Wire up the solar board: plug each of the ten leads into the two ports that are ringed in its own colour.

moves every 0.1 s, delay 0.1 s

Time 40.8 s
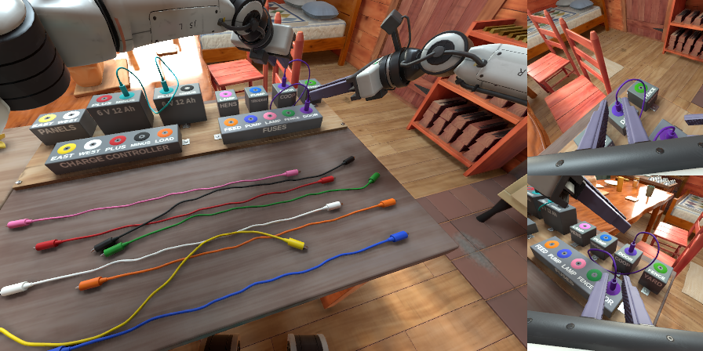C548 R534566383438555556566497575024e615528282 L509554405531560574591502459025e439513299 E500549

R508475489499490485500 L483486463491506510500
R509476487500490485500 L481494461490506510500
R509479485500490484500 L480500460490506511500
R509483481499489484500 L480505460490507511500
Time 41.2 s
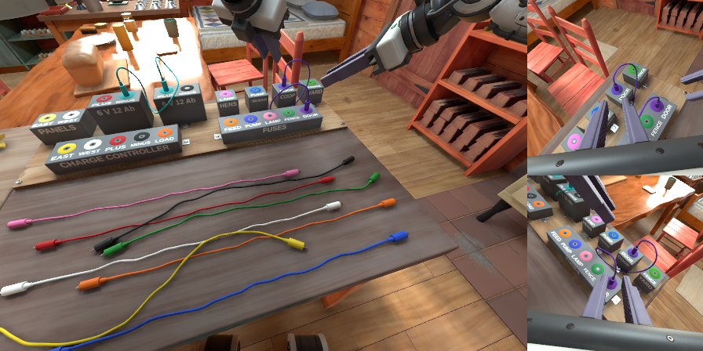C548 R538554379444568548552484584024e613520282 L502547390528573563587509452025e430504295 E500549

R509488477499490485500 L480507460489507511500
R508495475500490485500 L481507460489506511500
R508501473500490485500 L482508459490506511500
R507505473499490485500e501488493 L481508460490506511500e490490491
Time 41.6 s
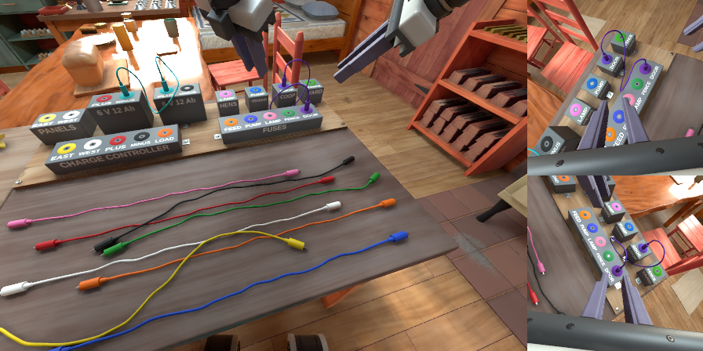C548 R542549369455580540533473590024e612513281 L494549372520585549580515442025e423499291 E500549

R506507473499489484500 L480508460489506510500e492491492
R506508473499489484500 L480508460489506510500
R507508473499490485500 L480508461490506511500
R507508473499490485500 L481507461490506511500
